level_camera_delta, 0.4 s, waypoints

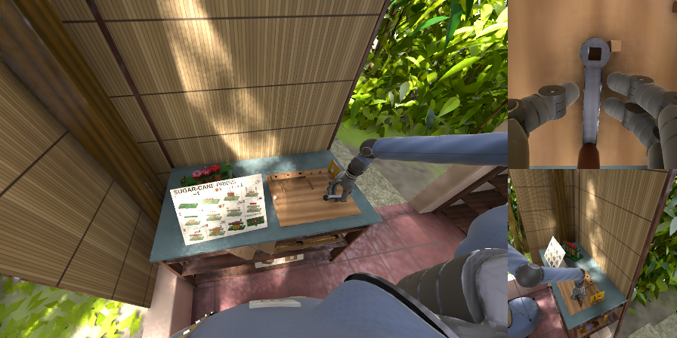R 471 832 581, -13 99 -1, -11 -1 99, 28, tips 0 -26 176, 15 25 178, -15 24 178. Base. Head -13 46. Camera 868, 0 72 69, 100 1 0

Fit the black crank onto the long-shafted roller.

R500503500500500500493t500504500i500495500m500495500 B500500500 E501500
